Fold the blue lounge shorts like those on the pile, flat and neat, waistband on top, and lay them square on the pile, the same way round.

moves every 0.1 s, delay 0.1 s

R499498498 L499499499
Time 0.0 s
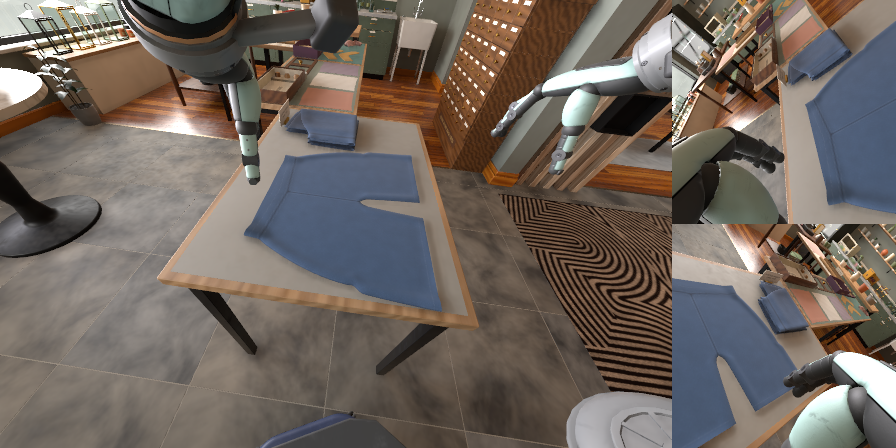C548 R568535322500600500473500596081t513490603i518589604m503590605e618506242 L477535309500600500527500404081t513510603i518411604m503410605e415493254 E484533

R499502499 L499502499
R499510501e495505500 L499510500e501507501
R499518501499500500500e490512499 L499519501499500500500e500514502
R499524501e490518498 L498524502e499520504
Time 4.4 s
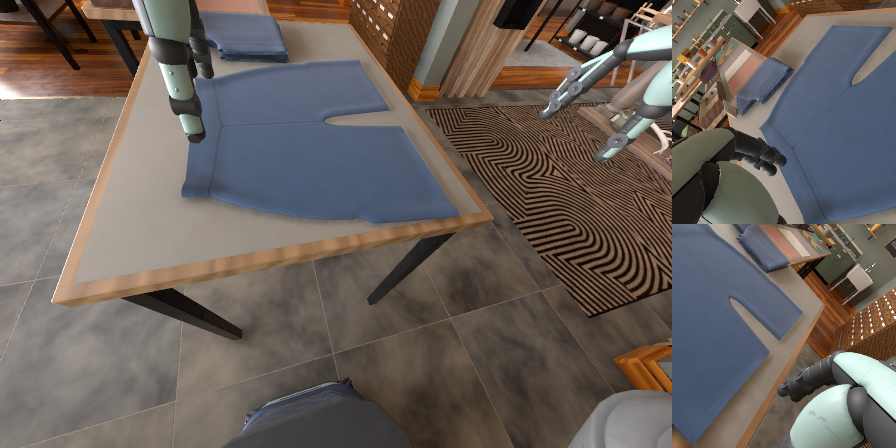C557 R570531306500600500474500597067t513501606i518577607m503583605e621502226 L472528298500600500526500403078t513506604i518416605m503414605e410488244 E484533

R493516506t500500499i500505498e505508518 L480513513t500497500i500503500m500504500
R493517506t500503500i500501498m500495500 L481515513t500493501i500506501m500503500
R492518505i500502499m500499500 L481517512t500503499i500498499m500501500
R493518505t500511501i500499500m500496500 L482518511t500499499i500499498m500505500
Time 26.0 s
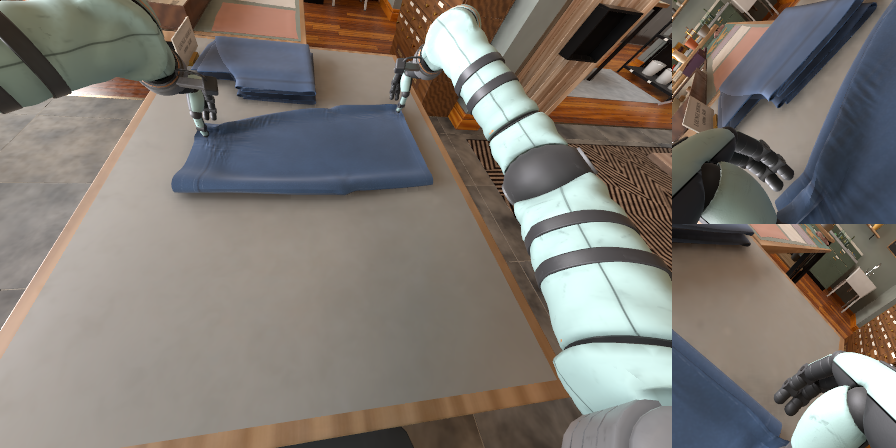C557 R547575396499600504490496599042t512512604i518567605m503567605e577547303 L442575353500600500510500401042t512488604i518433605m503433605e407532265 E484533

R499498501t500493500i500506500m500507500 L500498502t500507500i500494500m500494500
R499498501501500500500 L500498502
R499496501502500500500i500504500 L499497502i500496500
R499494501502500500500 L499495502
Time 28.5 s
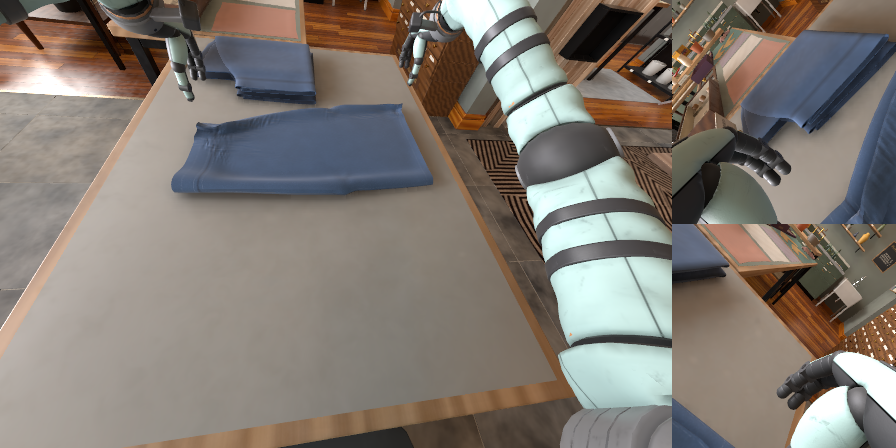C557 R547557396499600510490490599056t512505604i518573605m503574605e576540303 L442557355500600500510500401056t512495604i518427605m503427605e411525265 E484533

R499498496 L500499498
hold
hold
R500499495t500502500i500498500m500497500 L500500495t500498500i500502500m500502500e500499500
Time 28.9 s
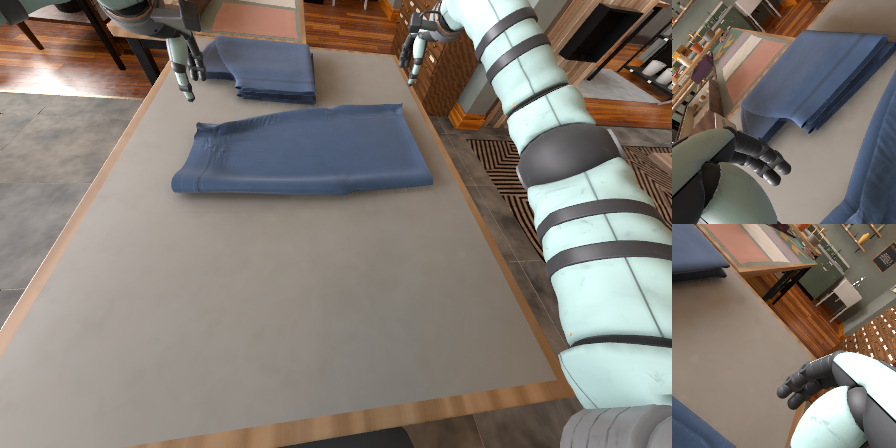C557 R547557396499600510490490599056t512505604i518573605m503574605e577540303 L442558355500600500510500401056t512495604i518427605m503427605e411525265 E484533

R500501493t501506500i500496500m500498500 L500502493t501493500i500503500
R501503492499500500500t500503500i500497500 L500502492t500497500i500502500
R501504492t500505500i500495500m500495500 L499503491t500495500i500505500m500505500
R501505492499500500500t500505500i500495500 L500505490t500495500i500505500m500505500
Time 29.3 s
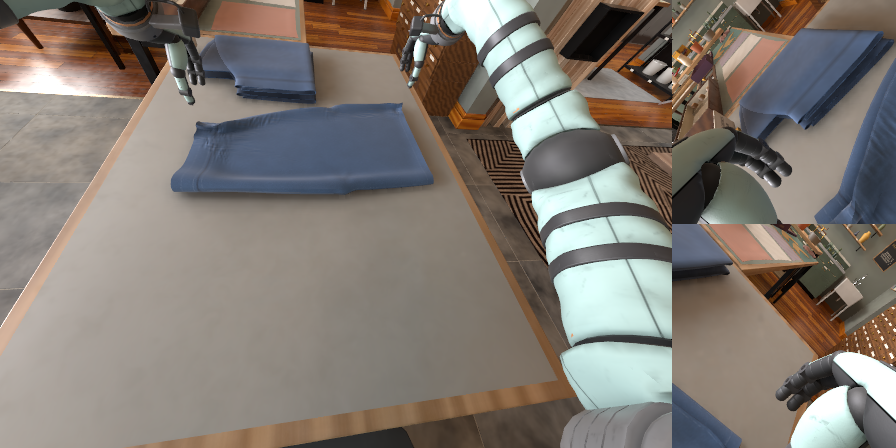C557 R548559393499600509490491599050t513509604i518570605m503572605e579541302 L442559353499600500510500401050t513491604i518429605m503428605e409524264 E484533

R501505491499500500500i500495500m500493500 L500506491i500505500m500507500
R501506491499500500500t500504500i500495500m500495500 L500506491t500496500i500505500m500505500
R501507491499500500500t500506500i500495500m500495500 L500507490500501499500t500494500i500505500m500505500
R501508492498500500500t500504500i500495500m500495500 L499508491t500496500i500505500m500506500
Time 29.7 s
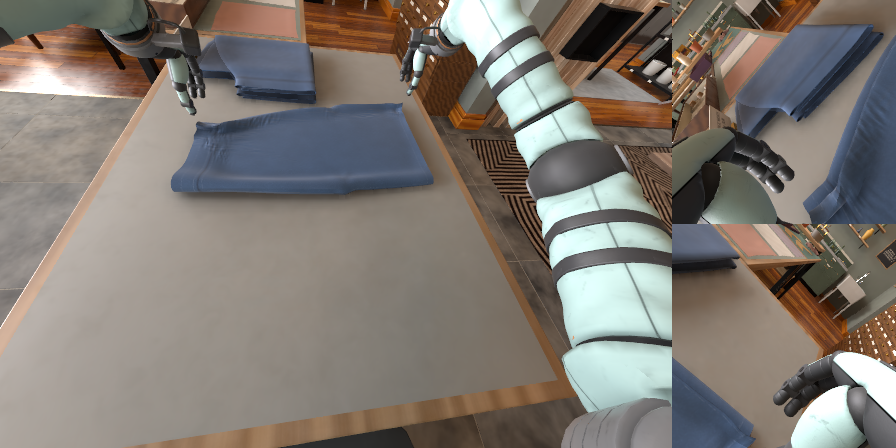C557 R548562390499600508491492599038t513514604i518564605m503565605e583543301 L442562349500600500510500400038t513486604i518435605m503436606e406524262 E484533

R500508493t500506500i500495500m500495500 L499508492t500494500i500505500m500506500
R500508493i500495500m500495500 L500509493t500497500i500505500m500506500
R500509494499500500500t500506500i500495500m500495500 L500509494t500494500i500505500m500506500
R500509495t500504500i500495500m500495500e500502500 L500509494t500496500i500505500m500506500
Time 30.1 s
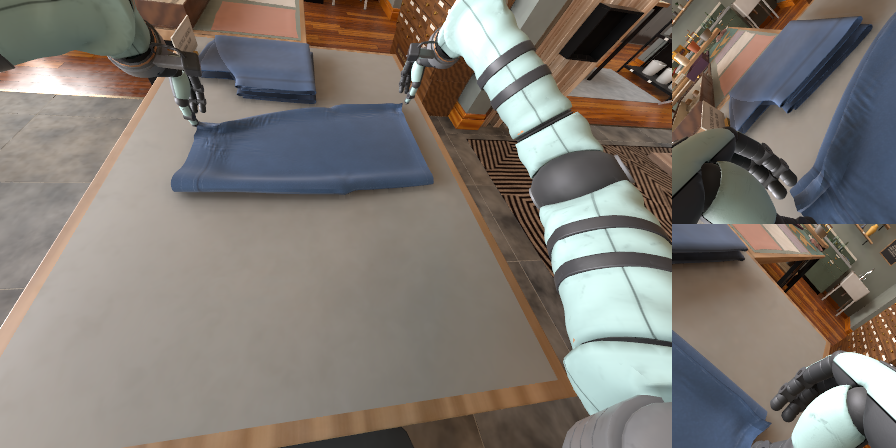C557 R548567388499600506490494599027t513519605i518558605m503559605e586546300 L442567346500600500509500400026t513481604i518441605m503443606e402526261 E484533

R500509495499500500500t500504500i500495500m500495500 L500509495t500494500i500505500m500506500
R500508496t500504500i500495500m500495500 L499509495i500505500m500505500
R500508496t500504500i500495500m500495500 L500509496t500496500i500505500m500504500
R500508497499499499500t500505500i500496500m500495500 L500508497t500496500i500505500
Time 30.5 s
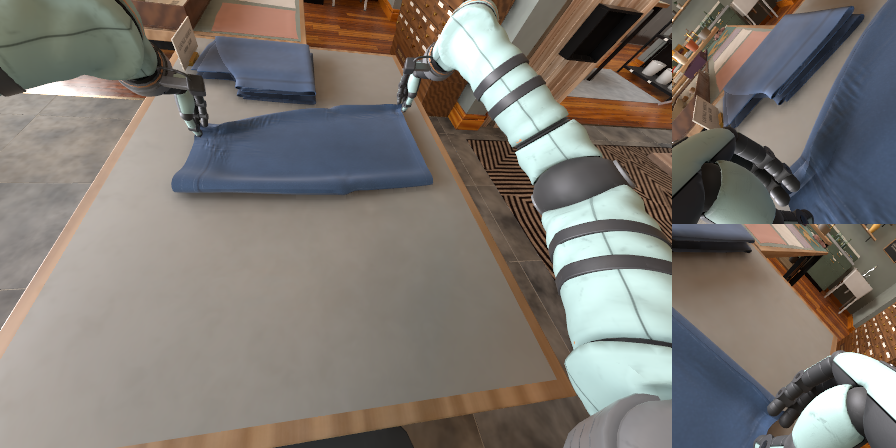C557 R548572387499600505491495599016t513524605i518552605m503553605e588547299 L442572345500600500509500400014t513475604i518447605m503449606e401529260 E484533

R500507497t500505500i500496500m500496500 L500507497t500496500i500504500m500502500
R499505497500500500500t500505500 L499506497t500496500i500503500
R499504498t500508498i499494499m500497499 L499504498t500493498i500505498m500504498
R500502501t500502500i500499500m500499500 L499501502t500498500i500501500m500501500
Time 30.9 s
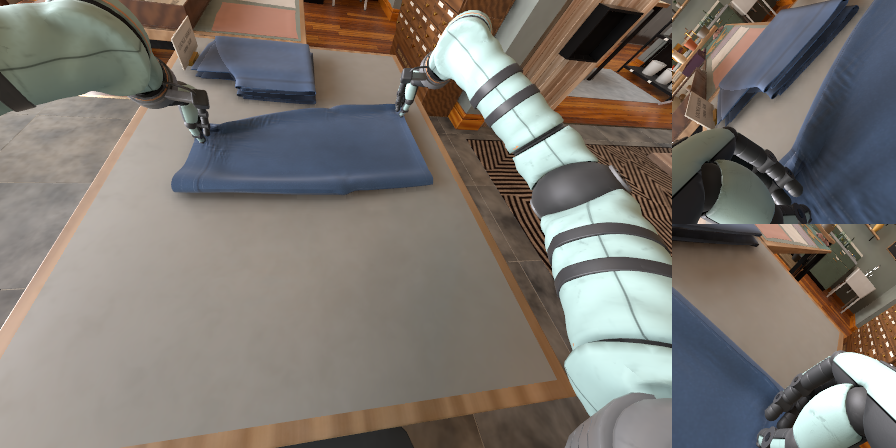C557 R549575386500600504490496599006t513530605i518548605m503548605e589549299 L442575344500600500509500400006t513471604i518452606m503452606e400530260 E484533

R500500504 L499500505
R499498505 L500499506t499500500i500501500m501500500
R499498505 L500499507t500494498i500505498m500503499
R499498505500500500500i500501500 L499498506t501493498
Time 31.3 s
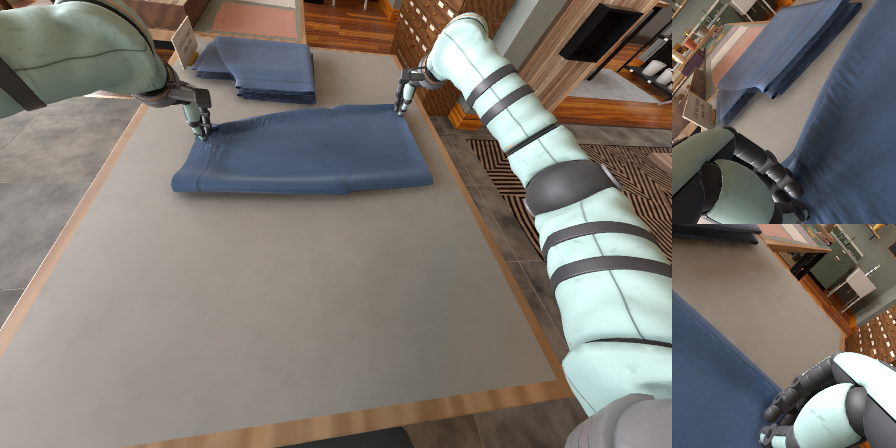C557 R548576388500600504490496599004t513531605i518547605m503548605e587549299 L442576347500600500509500400002t513468604i518454605m504453605e401531261 E484533

R499498505 L499499506t501496499
R499498504 L499499506t500499500i499500500
R499498504 L499499506t500501500m500499500
R499498505 L499499506i500499501
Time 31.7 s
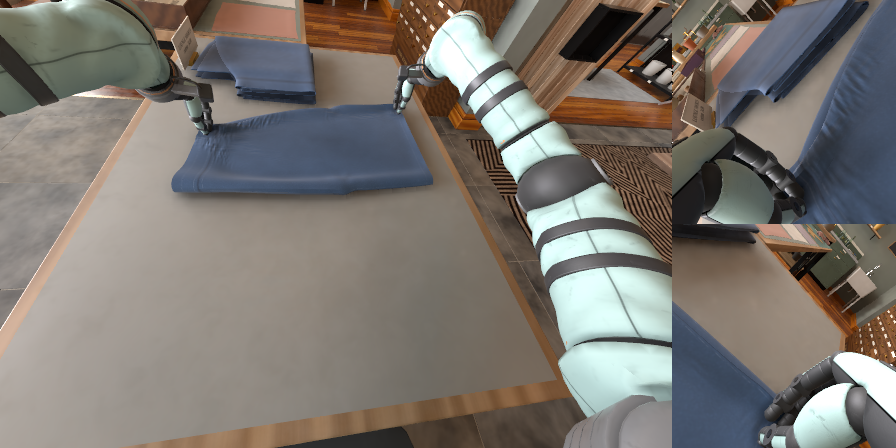C557 R548576391499600504490496599004t513531605i518548605m503548605e583549301 L441576350500600500509500400000t513465603i517456604m503456604e404532263 E484533

R499499505 L499499506t500501501m500499501
R499499504 L499499507t500501501
R499498504 L499498507t500502501
R499498504 L499498506t500501500
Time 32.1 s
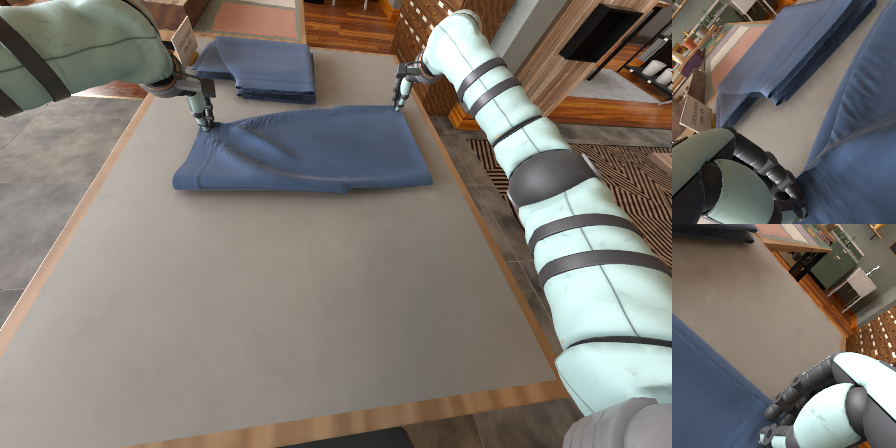C557 R548576394499600504490496599004t513531605i518548605m503547605e580548302 L441576354500600500509500400000t513467604i518456605m503455605e406533264 E484533

R499498504 L499499505
L499499503
hold
R500498498
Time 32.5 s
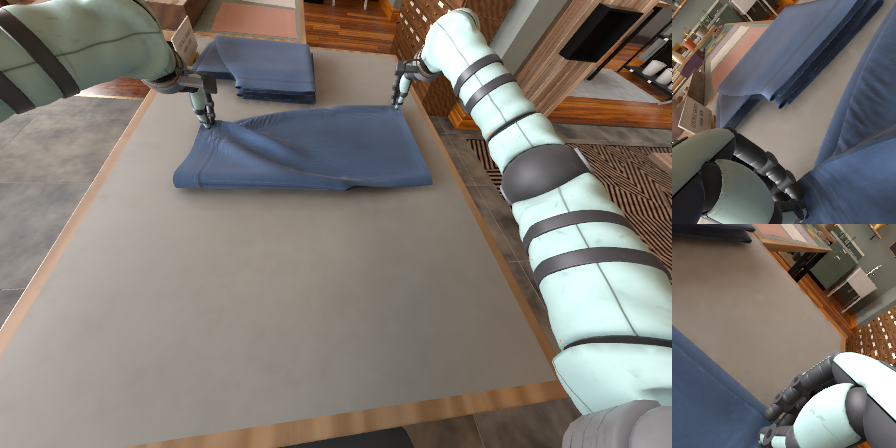C557 R548576396499600504490496599004t513531605i518548605m503547605e577547303 L441577356500600500509500400000t513468604i518456605m503455605e409534266 E484533

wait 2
R500499498 L500499498
L500500498
R500499497
R499499497
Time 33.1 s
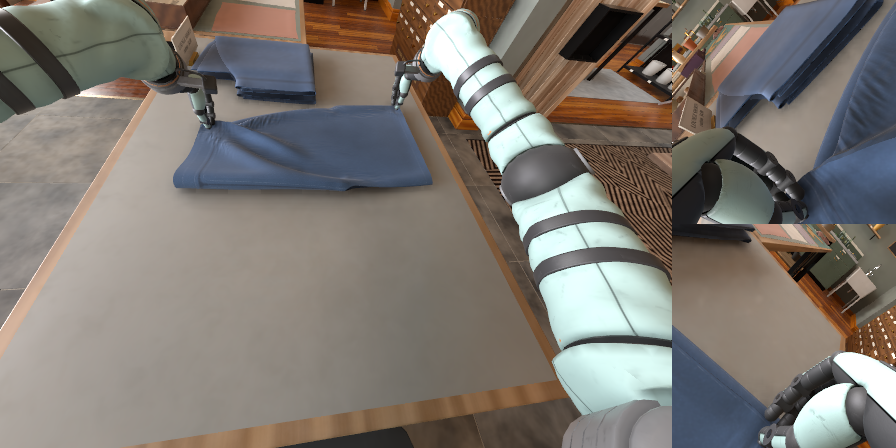C557 R548577396499600504490496599004t513531605i518548605m503547605e576547303 L441577356500600500509500400000t513468604i518456605m503455605e409534266 E484533

R499499498
L499500498
R500499498
L500499499
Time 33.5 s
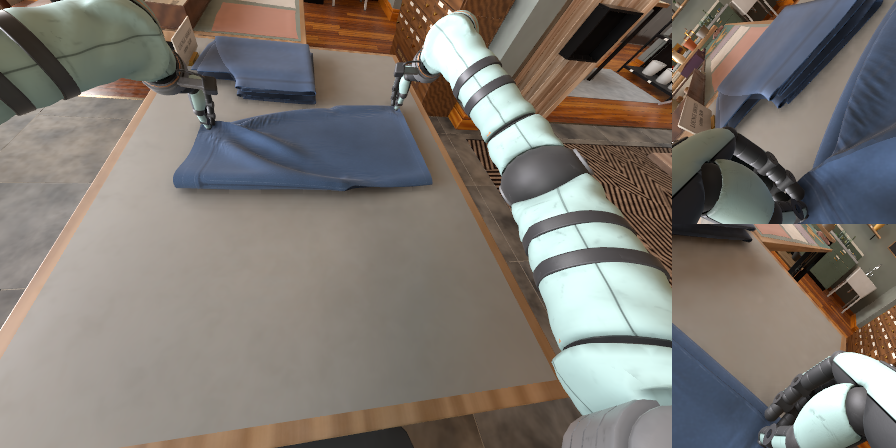C557 R548577396499600504490496599004t513531605i518548605m503547605e576548303 L441577356500600500509500400000t513468604i518456605m503455605e408534266 E484533

L500499499
hold
R499499498
hold
R500499498 L500500498
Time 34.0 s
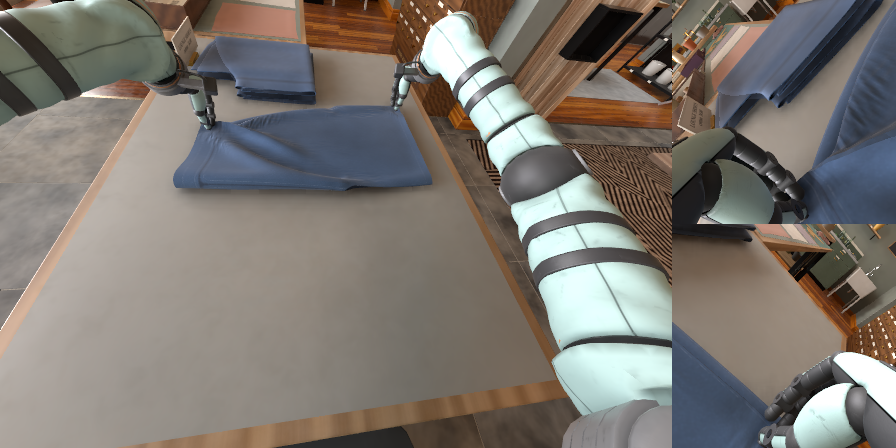C557 R548578396499600504490496599004t513531605i518548605m503547605e576548303 L441577356500600500509500400000t513468604i518456605m503455605e409534266 E484533

hold
hold
R500494498 L499495500
R500488499t499500500 L499489501500499500500
R500483499 L500484500
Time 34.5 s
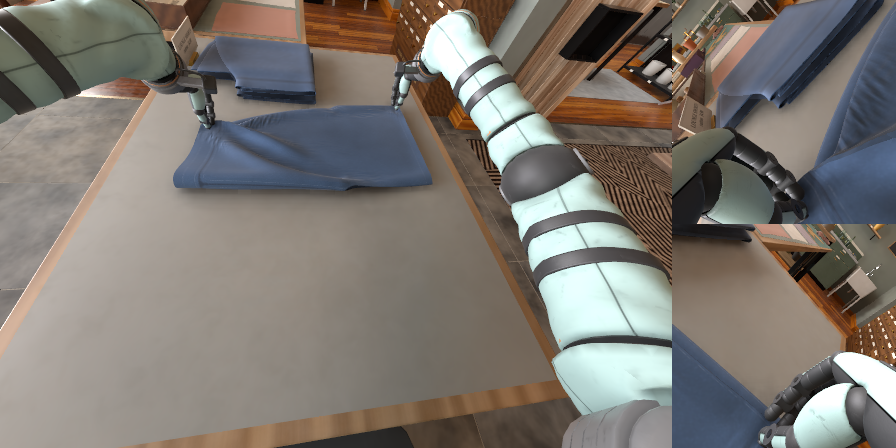C557 R548576396500600504490496599004t513531605i518548605m503547605e576547303 L441576357500600500510500400000t513468604i518456605m503455605e409534266 E484533

R499481498 L500481499
R499479497t501500500 L500480499i500499500
R500479496t501498500i500502500m500502500 L500480498t500502500i500497500m500497500
R500479495 L500479496t500503500i500496500m500496500
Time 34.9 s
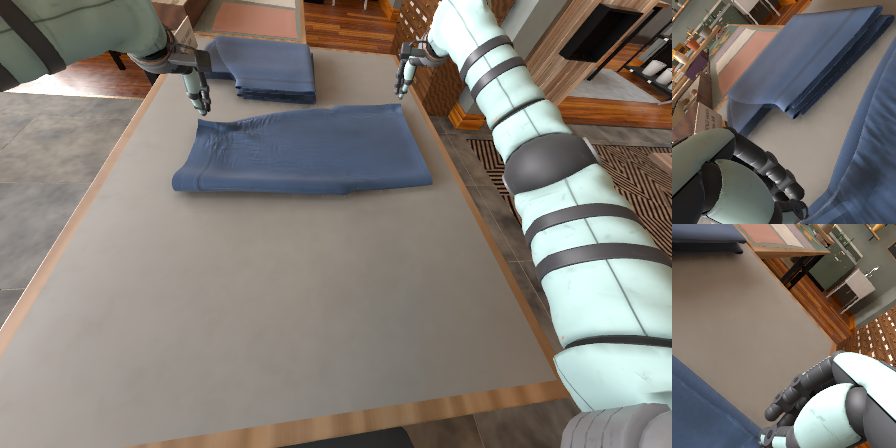C557 R548568397499600504490496599004t513531605i518548605m503548605e575544303 L441569357500600500510500401000t513468604i518455605m503455605e410531266 E484533

R500479493t500498500i500502500m500502500 L500479494i500496500m500496500
R500479491t500497500i500503500m500503500 L500480492t500504500i500495500m500496500
R501481491i500502500 L501481492m500496500
R500484491t500497500i500503500m500503500 L501484492t500504500i500496500m500496500
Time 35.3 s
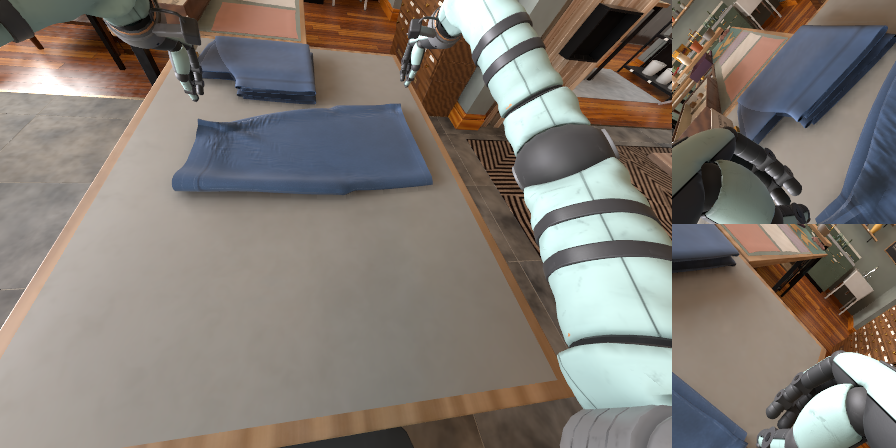C557 R548560394500600504490496599010t513528605i518551605m503550605e576540303 L441560355500600500510500401009t512471604i518450605m503450605e409527265 E484533

R500487492 L500487492
hold
R500497497 L500497497
hold
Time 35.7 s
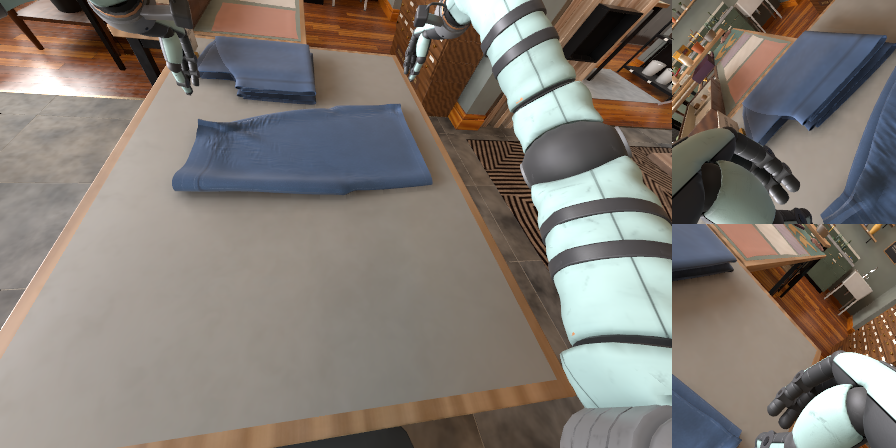C557 R548556392499600504490496599015t513526605i518553605m503553605e577539303 L441556353500600500510500401015t512474604i518447605m503447605e408524264 E484533

hold
E501500
E513500
R499498497 E534501
E563501
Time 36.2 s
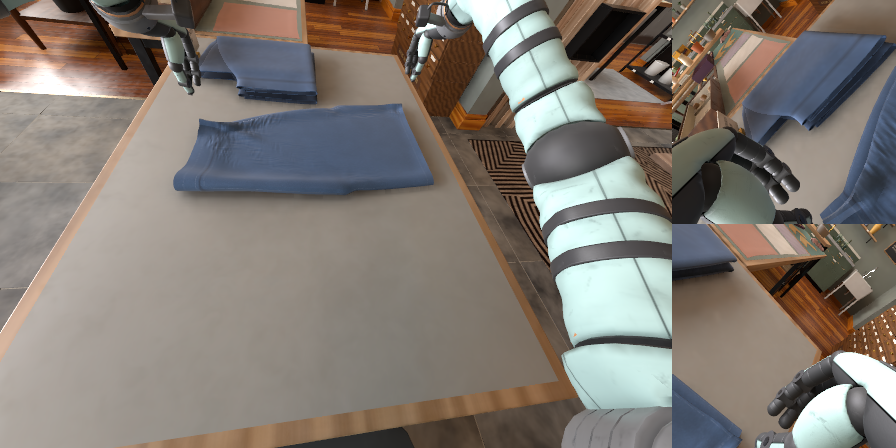C557 R550556392499600504491496600015t513526605i518553605m503553605e578539302 L443556353500600500509500400015t512474604i518447605m503447605e409524265 E484533

E592502
E618502
E639503
E654503
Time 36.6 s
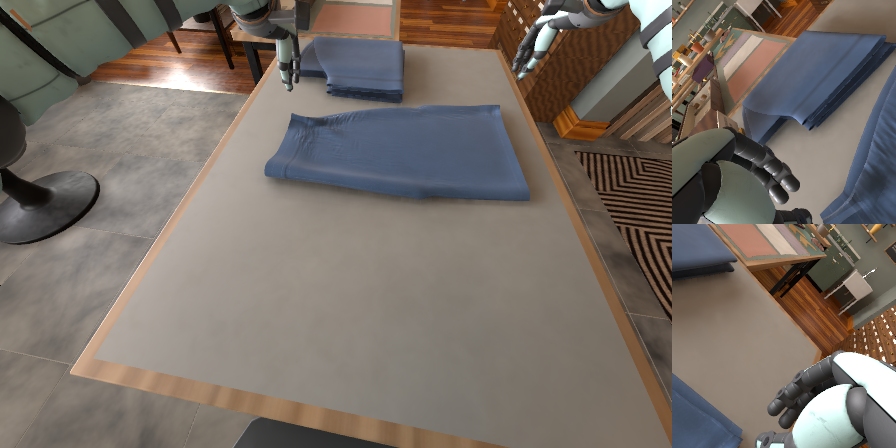C559 R599556367501600504523496597015t513526605i518553605m503553605e598538273 L485556365500600500478500403015t512474604i518447605m503447605e426523291 E504533

E663503
E664503
E658503
E645503
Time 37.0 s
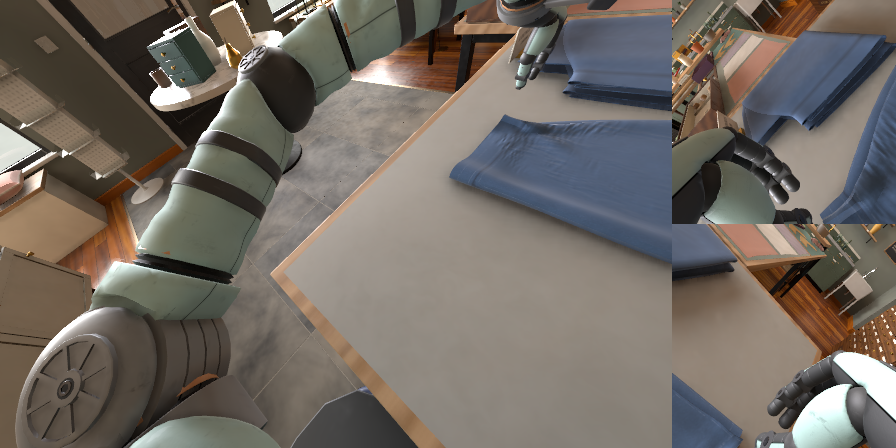C549 R664558277503600503577496564015t513526605i518553605m503553605e606540203 L572558344500600500423500436015t512474604i518447605m503447605e480525322 E544534

E626502
E601502
R498498500 E571501
E541501
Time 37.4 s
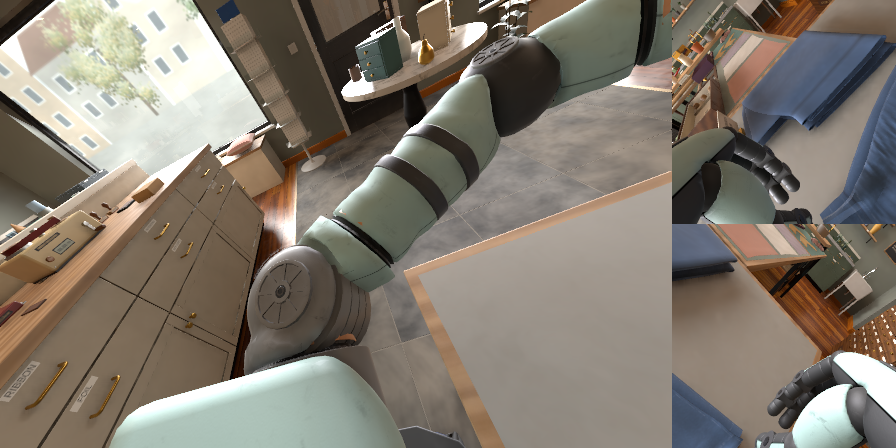C536 R661562173504600500600496507015t513526605i518553605m503553605e571545146 L625562281500600500400500492015t512474604i518447605m503447605e537530316 E578535

hold
hold
hold
hold
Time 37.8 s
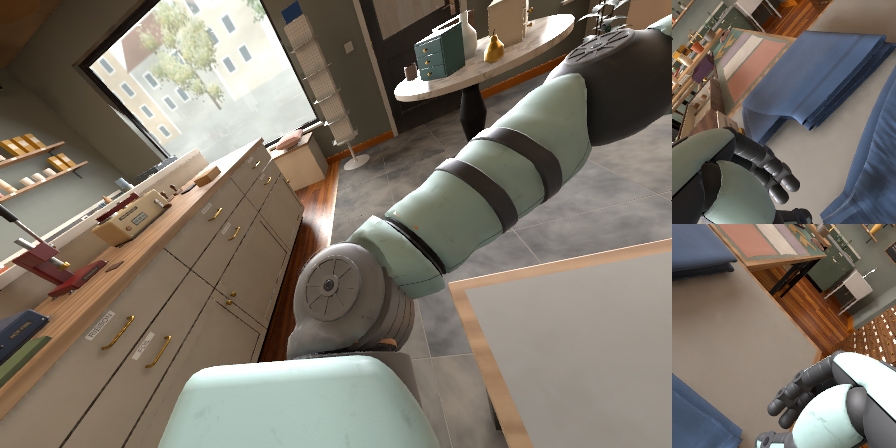C533 R650564148504600500600496492015t513526605i518553605m503553605e557546136 L631564261500600500400500508015t512474604i518447605m503447605e549531309 E586535

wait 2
R493497505500501500500t500499500i500501500m500502500 L497498498t500501500i500499500m500499500
R488496510t500498500i500502500 L496497496500501500500t500503500i500497500m500497500
R484496513500501501500t500497500i500503500m500503500 L495496496500502500500
R482496515500502501500i500502500 L494495495500502500500t500504500i500496500m500496500
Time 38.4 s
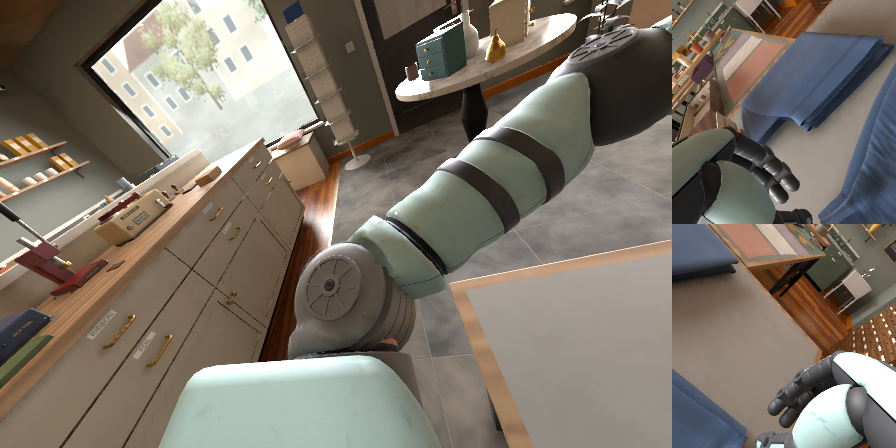C533 R648563150504600500599496491016t513525605i518554605m503554605e556547134 L631563259500600500400500509017t512475604i518446605m503446605e550531309 E586535

R481495518500502501500t500496500i500503500m500503500 L493495494500502500500
R480495519500502501500t500498500i500502500 L492495493500502500500t500504500i500497500m500497500
R478495520500502501500t500495500i500505500m500504500 L492495493500502500500t500504500i500497500m500497500
R477494521500503501500t500498500i500502500m500502500 L492495493500502500500i500497500m500497500
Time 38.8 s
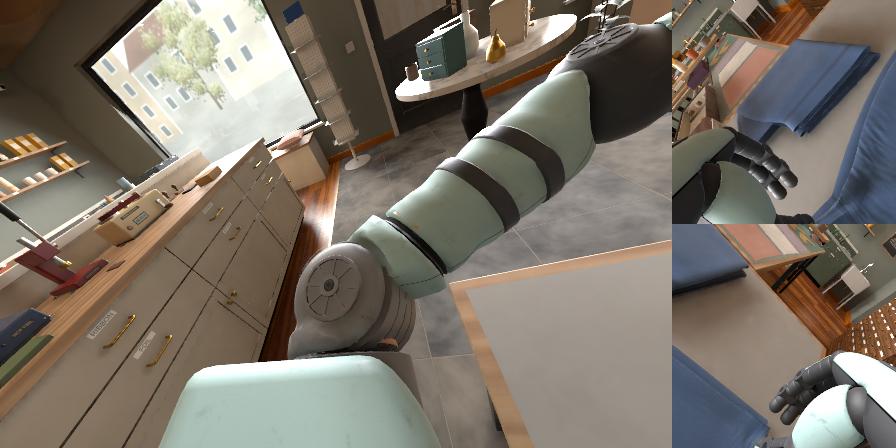C533 R640562157503600499599497488023t512521605i518557605m503557605e554548130 L628562257500600500401500512024t512479604i518442605m503442605e550530309 E586535

R476494522501503501500t500495500i500505500m500505500 L492494492500503500500t500504500i500496500m500496500
R475494523501502501500t500498500i500501500m500502500e499495498 L492494492500503500500
R474494524500502501500t500494500i500506500m500506500 L492495492500503500500t501505500i500495500m500495500
R475494524500503501500t500498500i500501500m500501500 L491495492500503500500i500497500m500497500
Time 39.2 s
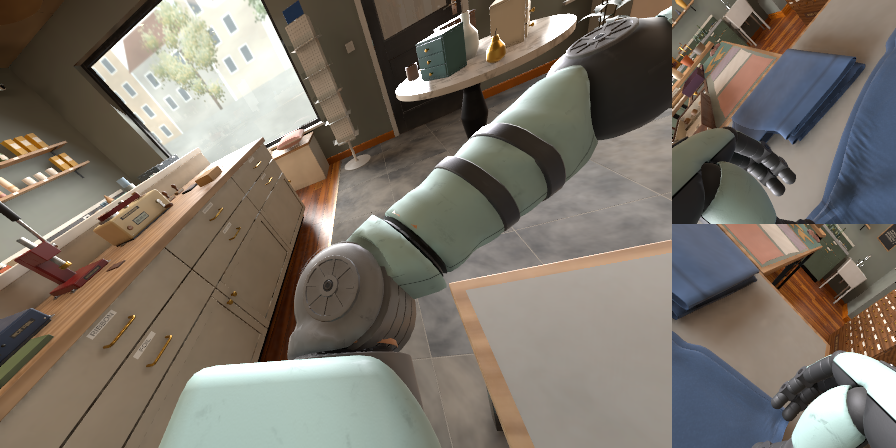C533 R630560167502600500599498484031t512518605i518561605m503561605e552547128 L625560253500600500401500516033t512483604i518438605m503438605e549529308 E586535

R475494524500503501500t500493500i500506500m500506500 L491494492500503500500t500506500i500495500m500495500e500496496
R475494523501502501500t500499500i500501500m500501500 L492494492500503500500t500503500i500498500m500498500
R475494522501502501500t500494500i500507500m500506500 L492494492t500505500i500495500m500495500
R477495522500503501500t501499500i500502500m501501500 L492496492499502500500t500502500i500498500m500498500
